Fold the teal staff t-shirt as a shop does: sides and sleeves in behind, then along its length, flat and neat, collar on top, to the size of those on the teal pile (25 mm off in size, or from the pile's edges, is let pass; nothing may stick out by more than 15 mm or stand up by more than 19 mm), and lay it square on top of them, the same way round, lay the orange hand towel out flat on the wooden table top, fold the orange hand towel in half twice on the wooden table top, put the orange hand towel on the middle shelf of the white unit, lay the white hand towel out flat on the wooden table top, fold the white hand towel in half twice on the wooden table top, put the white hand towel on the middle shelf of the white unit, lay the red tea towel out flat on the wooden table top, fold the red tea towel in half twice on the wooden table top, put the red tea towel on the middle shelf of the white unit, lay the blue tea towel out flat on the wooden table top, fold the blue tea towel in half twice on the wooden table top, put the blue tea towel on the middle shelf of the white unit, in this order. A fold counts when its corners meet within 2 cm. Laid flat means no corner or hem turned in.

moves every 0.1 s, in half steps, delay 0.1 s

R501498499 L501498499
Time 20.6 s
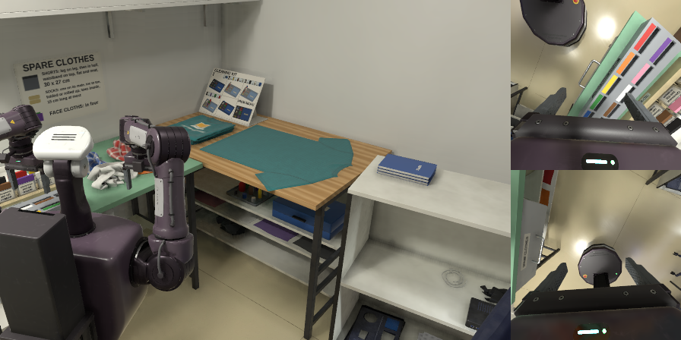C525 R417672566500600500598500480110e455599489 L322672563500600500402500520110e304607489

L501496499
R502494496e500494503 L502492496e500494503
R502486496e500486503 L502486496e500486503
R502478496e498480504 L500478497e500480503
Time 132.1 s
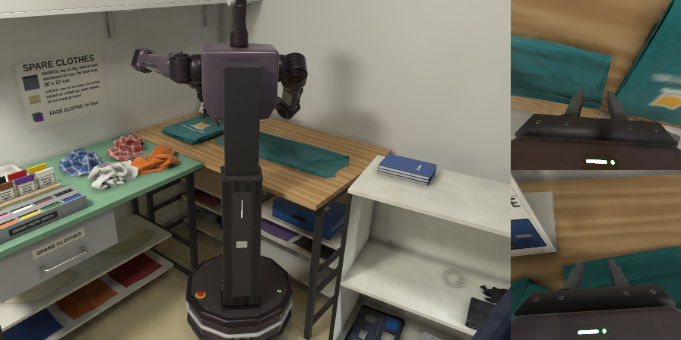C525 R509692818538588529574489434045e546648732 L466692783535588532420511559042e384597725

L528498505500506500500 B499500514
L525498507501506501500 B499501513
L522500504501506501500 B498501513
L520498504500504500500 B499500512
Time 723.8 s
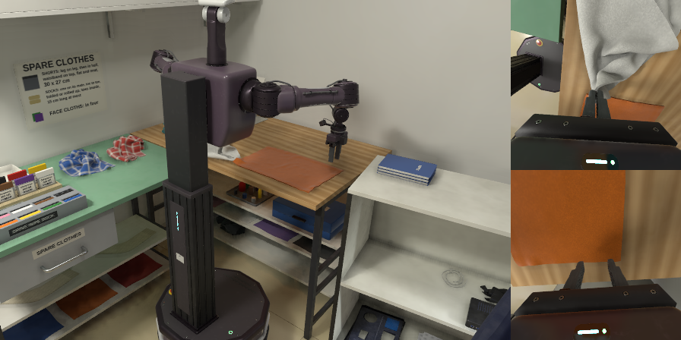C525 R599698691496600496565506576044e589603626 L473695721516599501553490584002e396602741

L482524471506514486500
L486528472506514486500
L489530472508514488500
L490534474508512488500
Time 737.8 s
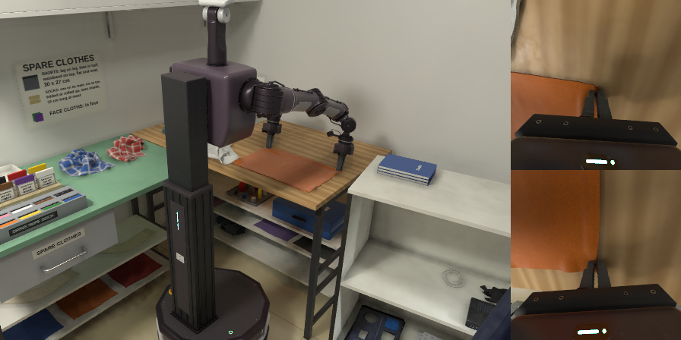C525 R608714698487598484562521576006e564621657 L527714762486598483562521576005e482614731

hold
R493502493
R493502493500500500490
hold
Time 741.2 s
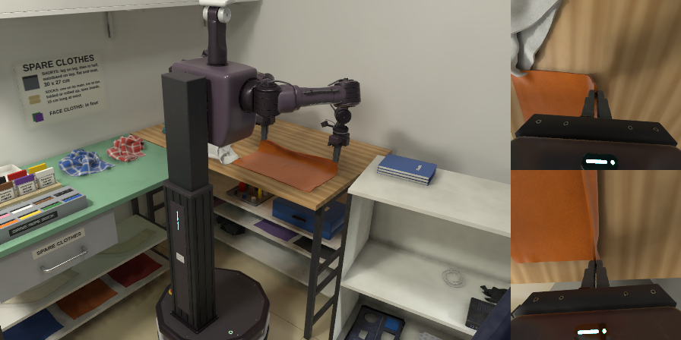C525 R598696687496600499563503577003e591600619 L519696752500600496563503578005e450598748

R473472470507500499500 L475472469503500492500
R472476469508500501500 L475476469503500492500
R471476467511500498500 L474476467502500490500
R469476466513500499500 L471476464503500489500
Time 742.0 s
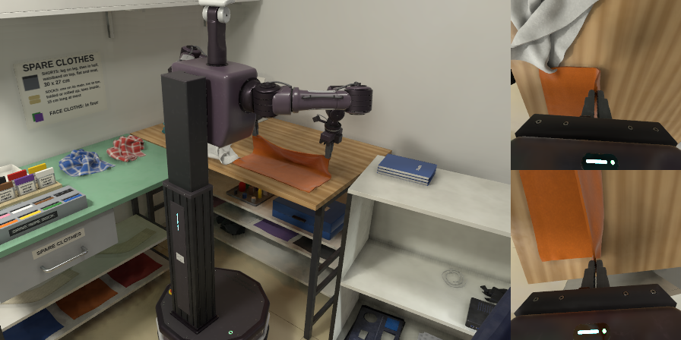C525 R587686674498599515563490577003e592599590 L508686738516599501563489577005e426597750

R469500466514498498500 L471500464505502488500
R469506466514498498500 L471508464505502488500e459506493
R469514466514498498500e482508444 L469516466505502488500
R469520466514498498500 L472518466504502486500
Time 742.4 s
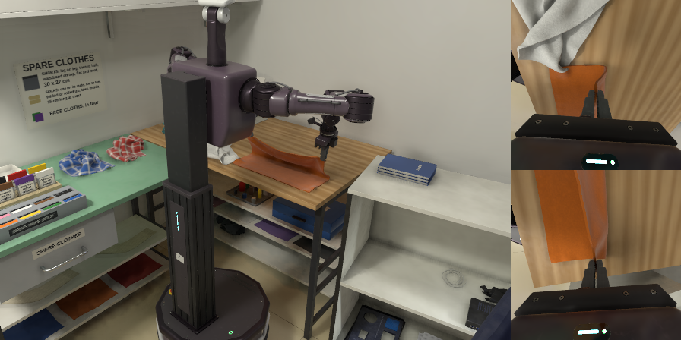C525 R581687666499597525562481576003e588602576 L502687730525597505562481576005e416598748

R471524467514498498500 L472524466504502486500
R471528467514498498500 L471530467505502488500
R472528469514498498500 L473528470505502488500
R473528470513498497500 L475528469505502488500
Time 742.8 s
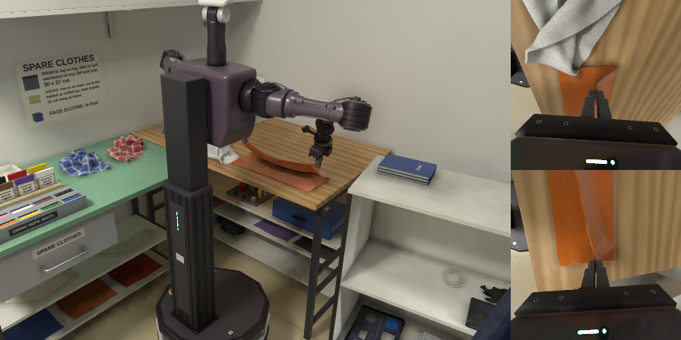C525 R574694658500593536560471574003e582604563 L496694722535593508561471574005e406603746

R475528472513498497500 L476528470505502488500
R477528475513498497500 L478530472505502488500
R477530475511498498500 L478532472505502488500
R477534475511498498500 L478534472506502489500
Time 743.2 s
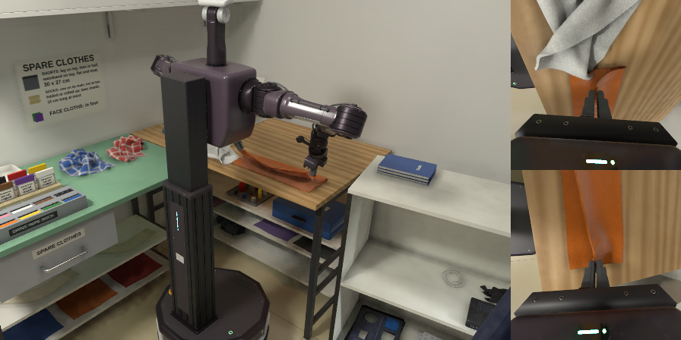C525 R569700653501590544558464573003e576605554 L491700717543590510559464572005e397608741

R479536476512498495500 L479534476506502489500
R480534478512500495500 L480534478505502490500
R484528482510500496500 L484530482503502492500e477520483
R489522488509498498500 L488522487503500492500
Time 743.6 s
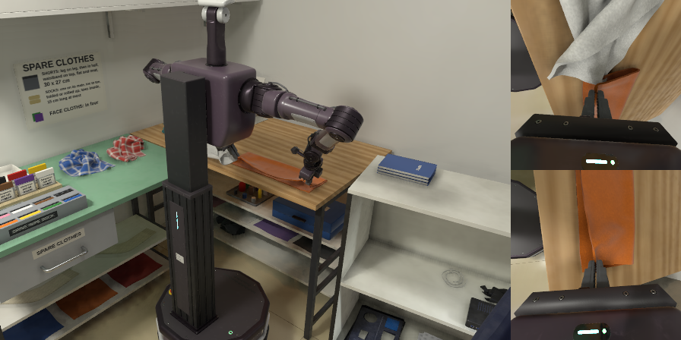C525 R565707648503586551557457570003e573605550 L487707711549586513557457570005e391612737

R495512494 L492512494
hold
hold
hold
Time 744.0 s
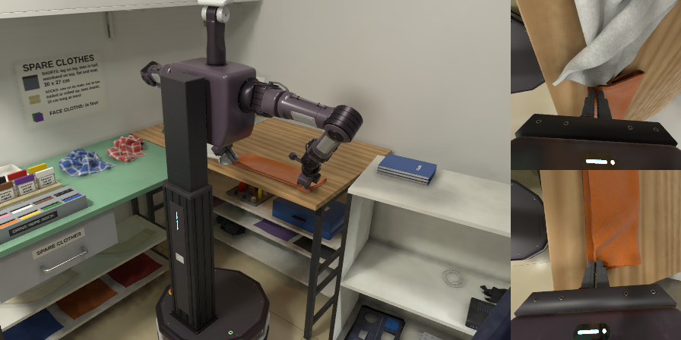C525 R564710647503585553556455569003e573605551 L486710711551585514556454569005e390613736

hold
hold
R499498501 L500500500
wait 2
L499498499
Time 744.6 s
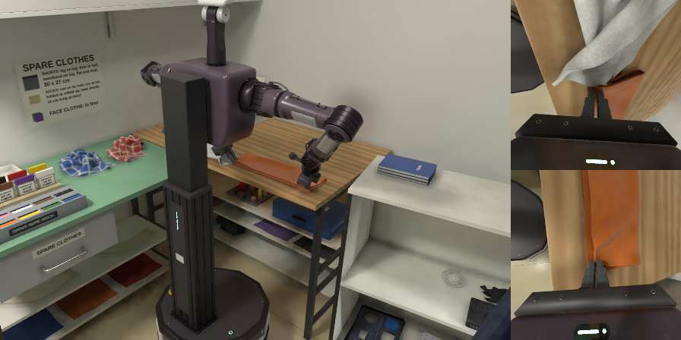C525 R564710648503585553556455569003e573605551 L486710711551585514556454569005e391613736

hold
R499498496
R498500491
R497500487
R498500486
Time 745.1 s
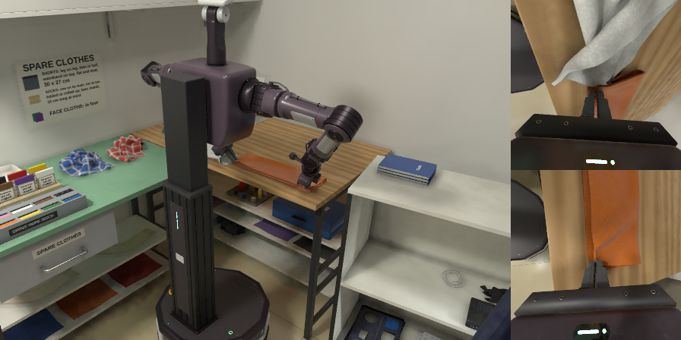C525 R564710647503585553556455569003e572604550 L486710711551585514556454569005e390613736

R498498489500500500515 L499498499500500500513
L499496499
R499496499
hold
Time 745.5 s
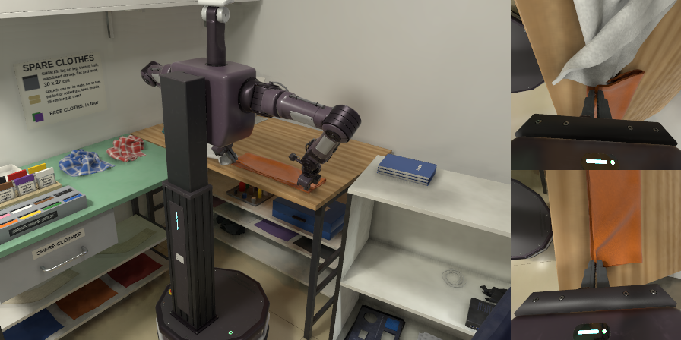C525 R564709645503585553556455569003e571604548 L486709711551585514556454569005e390613736

R499496496499500501516 L496496498499502501514
R498492489497500503500 L490492495496502501500
R498484483495500507500 L486484494493500504516
R500476479494498511500 L481478493488502505500
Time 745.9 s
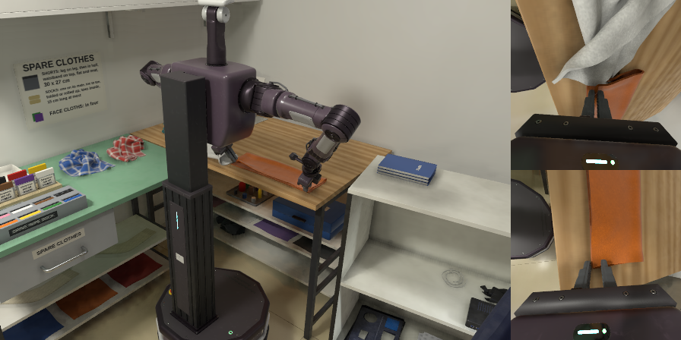C525 R564708643501586551557457570019e569603546 L485708710551585512557457570016e388611735

R504472480489498512506 L477472499485502508500
R508468485484500509500 L477468507485500510503
R513466491480502507506 L478466514486500515505
R520464498476502506500 L478462520486500518500
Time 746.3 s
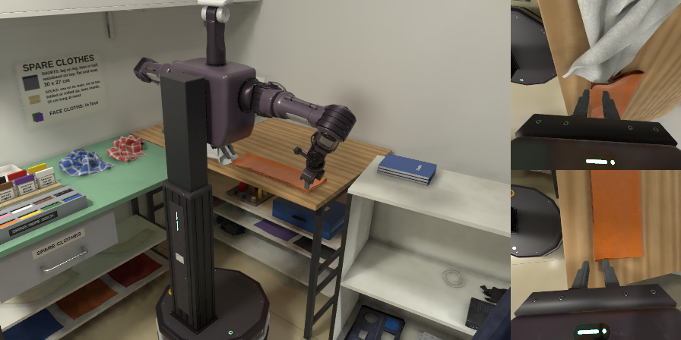C525 R566701639494591541560470574031e567602545 L480701711543590501560470574026e383607732

R524460506471502504506 L474458528486498520503
R528458513471504504500 L472454535487498522500
R529460514474504501503 L474458534489498521500
R523466514482502500500 L480466529492498515500
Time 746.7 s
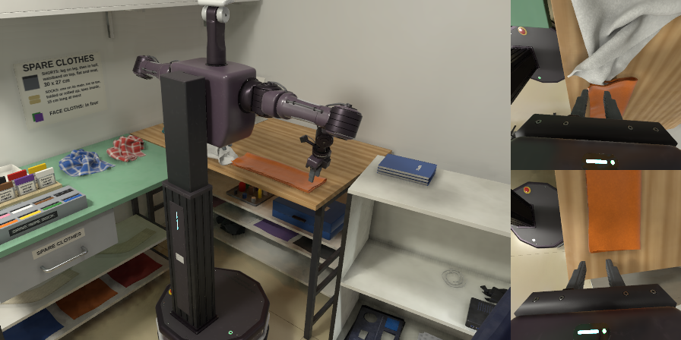C525 R572692642492597523562487577040e577604555 L475691718530595493563486577029e383604732

R515478511489502499500 L486476518495500510500
R504490504
R500498500499500501500
R499498499
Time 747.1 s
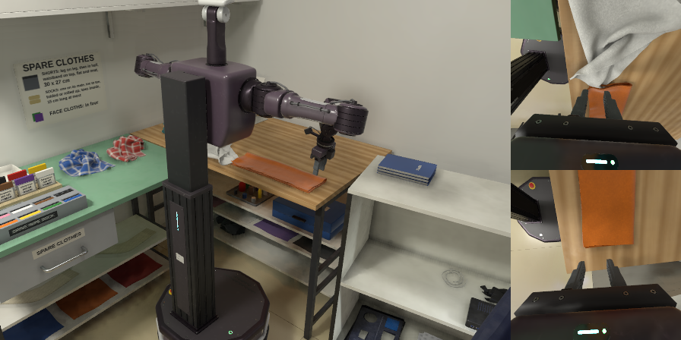C525 R574689643492598518563491577040e580604560 L473688721526596491563491577029e384604732

L500498500
hold
B499502504
L499500499 B497509517
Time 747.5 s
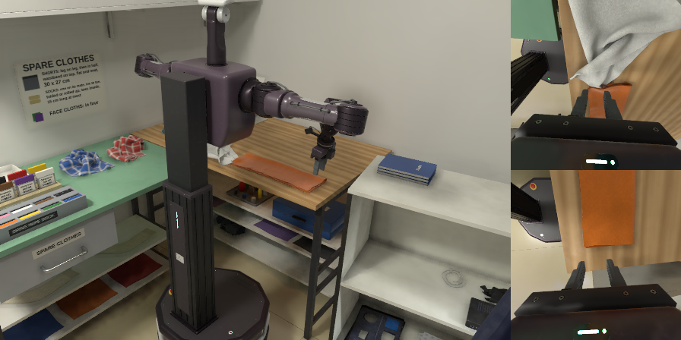C525 R574689643492598517563491577040e580604560 L473688721525596491563491577029e383604732

B495518535
B493526550
B490531559
B489533562
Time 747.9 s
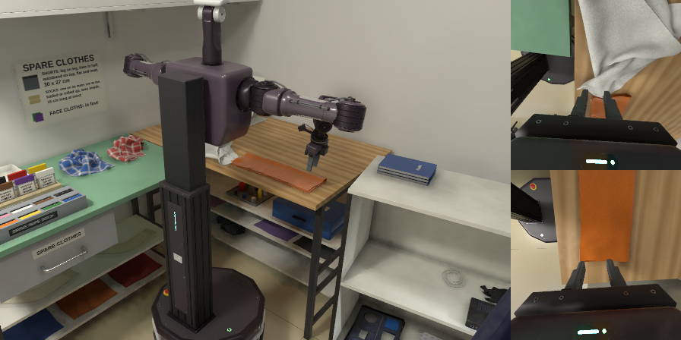C525 R563690660490598517554491584040e578604581 L454688725526596494554491584029e359604724

B491530558
L503496495500500500500 B493525548
B494517534
L507498496 B497508516
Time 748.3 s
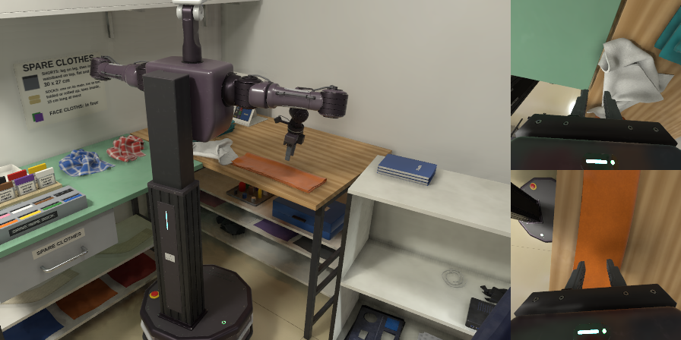C525 R543689681488598514539491592040e572604603 L424688727528596498539491592029e335604712

hold
hold
hold
hold
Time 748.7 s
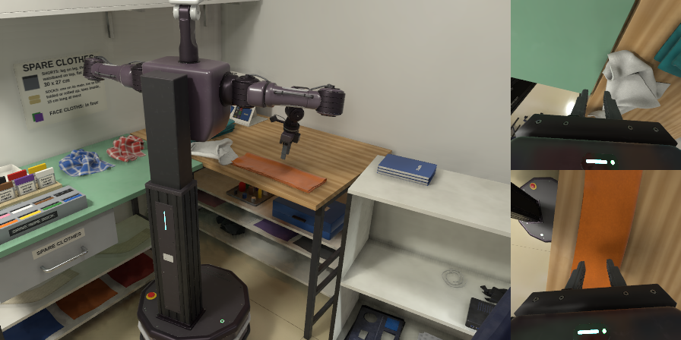C525 R543690682487598514538492592040e572604604 L424688726527596498538491592029e334604712

hold
hold
hold
hold
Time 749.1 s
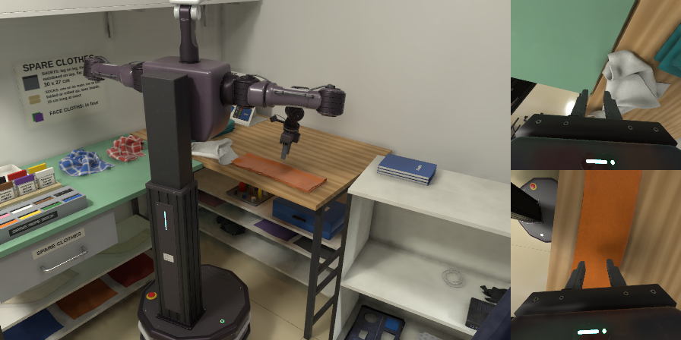C525 R542689682487598514538491592040e572604604 L423688726527596498538491592029e334604711

R505500493500494500500 L505496506
R511502488501486499503 L512494516500500500503
R519504483502478496500 L517490528
R525506477502474496500 L522488537499498499500
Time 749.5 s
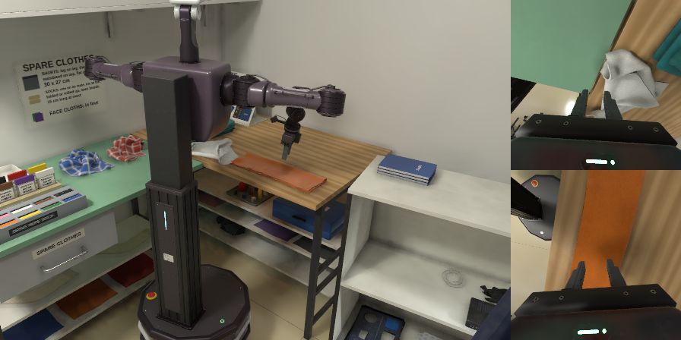C525 R544690680487598514528490595040e571604601 L425687730527596498538491592029e336604715

R527506476502472496500 L526488538
R527506473502470496505 L526488538500500500504
R526506475502470496500 L525488540
R527506476502472496500 L525488540500498497500
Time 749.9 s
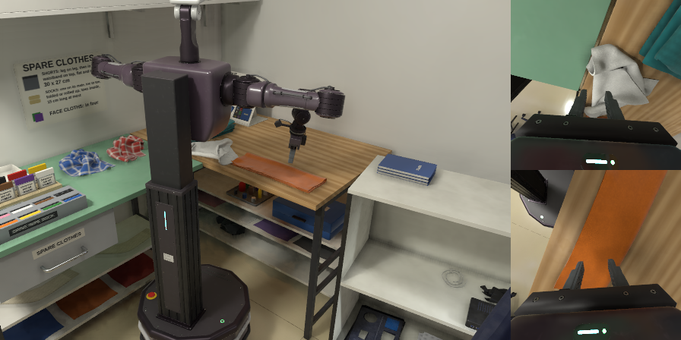C525 R551692675487598512506489599045e569603596 L431685739527596498537492592033e342603722

R527506476503472495500 L525488537
R524504476504470496500 L523486538
R524504476502470496500 L525486540
R527506476502470496504 L525488540500500500503
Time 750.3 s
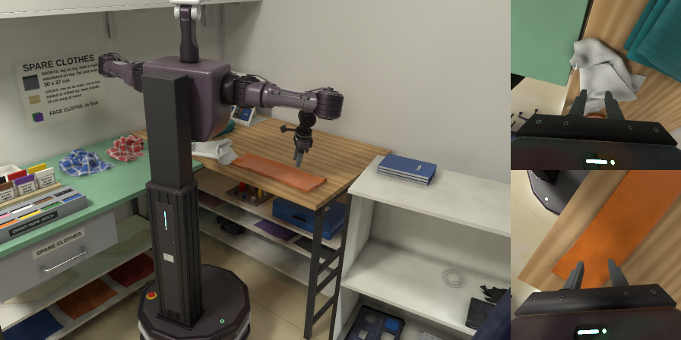C525 R556693670488599511483487598045e567603592 L437682748529596498536491593033e348602727

R527506476502470496500 L525490540499498499500e528490526
R526506475502472496505 L523488538
R526506475502472496500 L523486538
R524506476502470496500 L523486538
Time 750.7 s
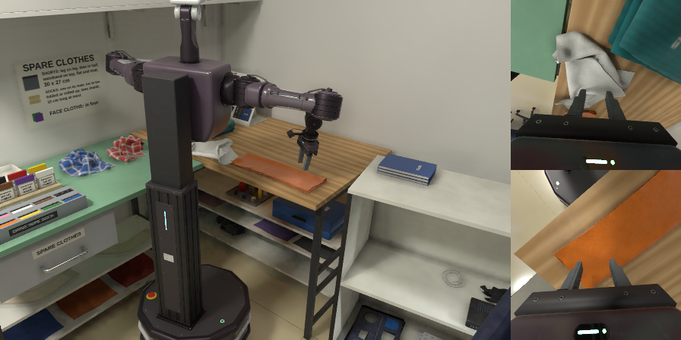C525 R562695665488599510464486592050e566602588 L442680756529596497535492593036e354601732

R525506477502470496500 L523488538
R525506477502472496500 L525488540499498499500
R527506476503472495500 L525488540499498499503
R524504476503470495504 L523488538
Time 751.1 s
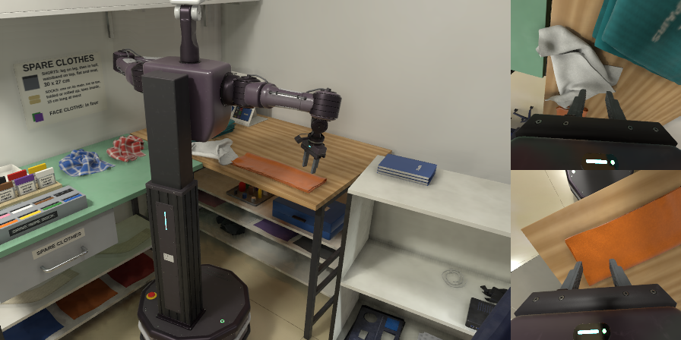C525 R569696660489599509441486580050e564601586 L448677766530595496535493594036e361600737

R524504476502470496500 L523488538
R525506477502472496500 L522488537
R521504481503478497500e498506494 L518490529500498497500
R514502485501484499500 L513492521
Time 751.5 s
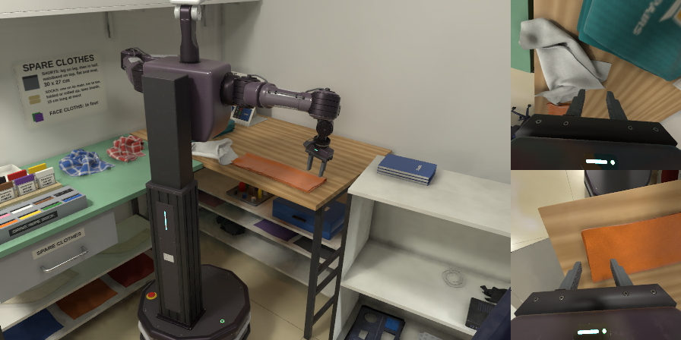C525 R575698655490599508426487566054e563601583 L454675774530595496534493594039e368599740

L504496510
R499498496 L500498503
hold
hold
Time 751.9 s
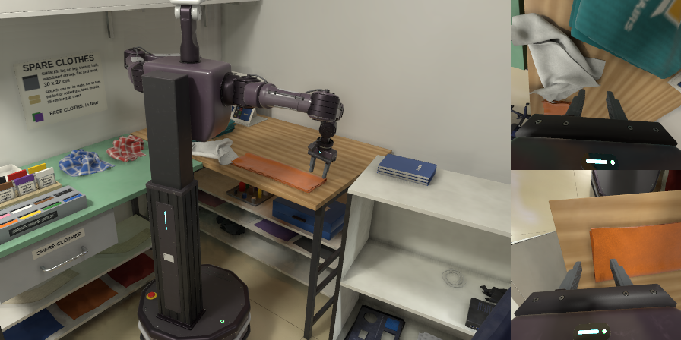C525 R575698654490599508424487563054e562601583 L455675775531595496534492594039e369599741

hold
hold
L496500498
L494500500
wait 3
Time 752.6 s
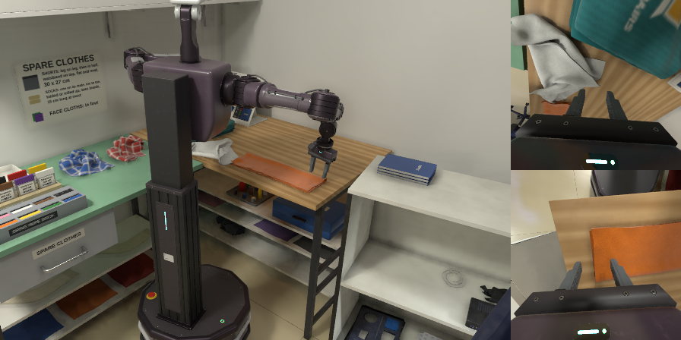C525 R575698654490599508424487563054e562601583 L454675775531595497534492594039e369599740

R496512501
R494528502
R494542502
R493548501
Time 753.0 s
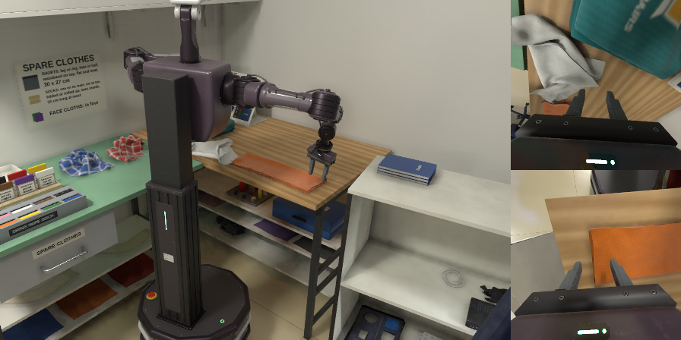C525 R575705655490599508424487563054e564602585 L454675775531595497534492594039e369599740

R494542502501498499500
R496532501
R497526497
R497520497
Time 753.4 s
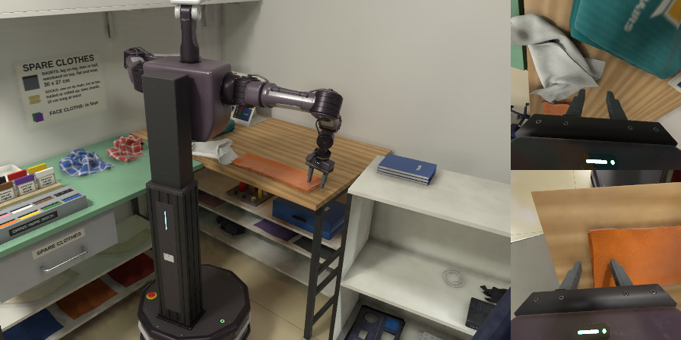C525 R574713655490599508423487563054e566602589 L454675775531595497534492594039e369599740

R497512500
R497506500500500500492
R496504501501500501500
R493504504503500503484
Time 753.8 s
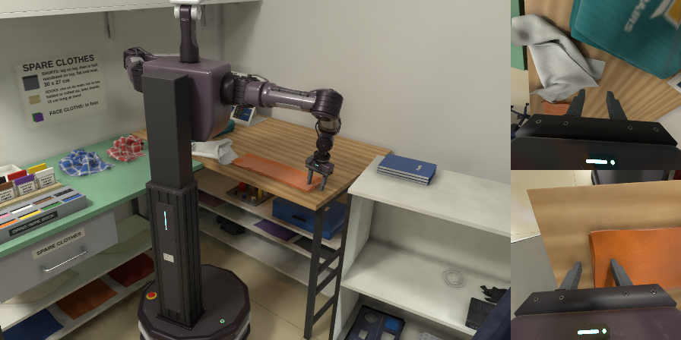C525 R574713655490599508423487563053e566602590 L454675775531595497534492594039e369599740

R488504508504500504500
R488502508505500506492
R487502509507500507500
R490502506507500507492
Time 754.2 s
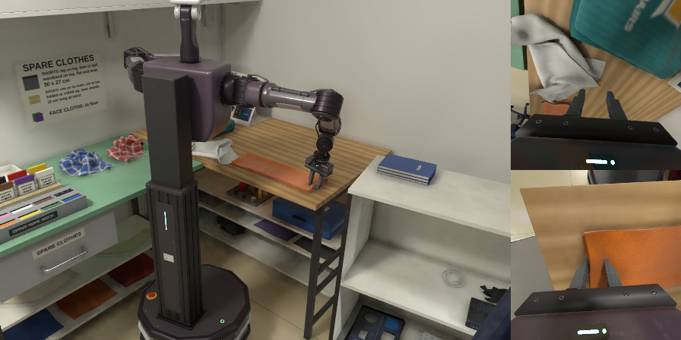C525 R573714656487599511424483563031e566602589 L454675775531595497534492594039e369599741

R487502506508500509490
R491502502507500507496
R490502504508500509500
R491502505509500510491
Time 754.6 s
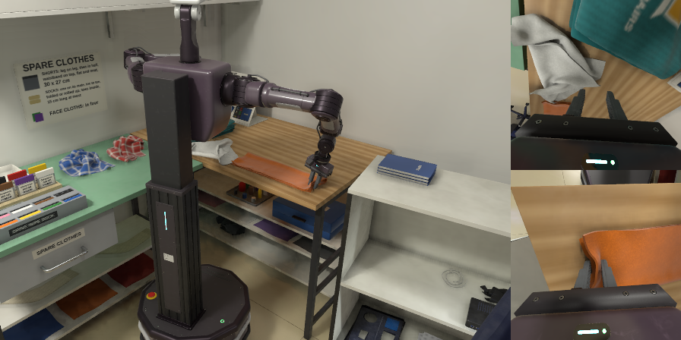C525 R572713657482597516425476562019e566602589 L454675775531595497534492594039e369599741

R488504508509500513490
R491504505512500513493
R490504506509500510493
R491504505504500504494
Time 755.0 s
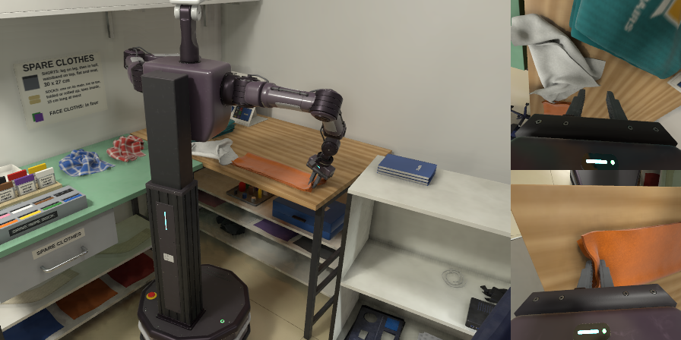C525 R571713658474594522427466560012e565602588 L454675775531595497534492594039e369599741

R491506505501500501494
R491506505501500501494
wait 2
R488498508501500501500
R485490510500500500500
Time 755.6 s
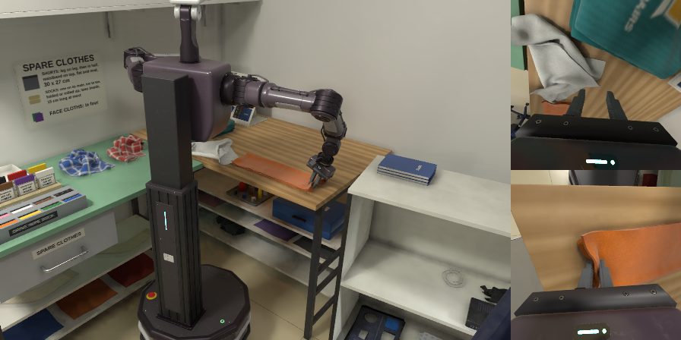C525 R570713658473594522428465560011e566602588 L454675775531595497534492594039e369599741

R488480508497500497500
R487468506498500494500
R487466506496500493500
R485466508495500494500
